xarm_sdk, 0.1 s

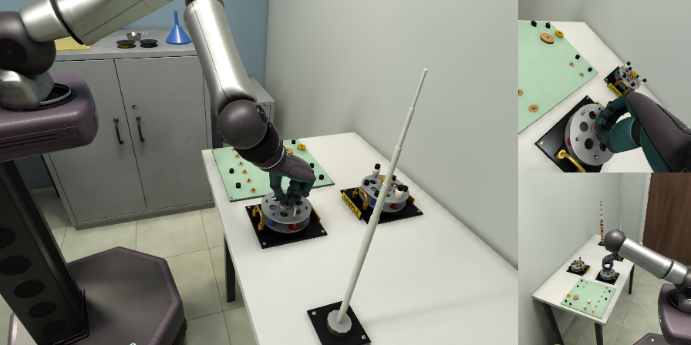R 466 -345 62, 1 0 -100, 100 1 1, 0, tips 15 40 123, 24 57 125, 5 52 122, -10 41 58, -21 40 52. Base. Camera 151 -760 486, 42 71 -57, 87 -48 4
arm.set_servo_cartesian([466.4, -345.0, 61.6, 179.5, 0.0, 90.9])
arm.set_gripper_position(0)
arm.move_thumb(14.8, 39.7, 122.9)
arm.move_index(23.9, 57.4, 124.7)
arm.move_middle(5.4, 51.5, 122.0)
arm.move_ring(-9.9, 41.0, 57.9)
arm.move_little(-21.4, 40.3, 52.4)
base.move(0.0, 0.0, 0.0)

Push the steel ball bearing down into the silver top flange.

arm.set_servo_cartesian([466.1, -343.4, 62.4, 180.1, -0.2, 91.0])
arm.move_thumb(15.9, 47.9, 121.1)
arm.move_index(22.9, 53.4, 123.7)
arm.move_middle(5.5, 52.5, 123.1)
arm.move_ring(-9.9, 41.3, 56.7)
arm.move_little(-21.3, 41.0, 51.6)
base.move(0.0, 0.1, 0.0)
